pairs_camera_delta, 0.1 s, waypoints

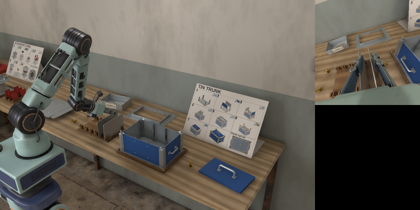R -255 41 1744, 49 19 85, 81 25 -52, 30. Base. Camera 972, -3 -89 -45

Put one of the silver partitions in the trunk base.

position x=+5 y=+24 z=+8 rotation rx=+2.6 ry=-1.9 rz=+3.5 | base forward=+0 left=+0 turn_left=+0.0
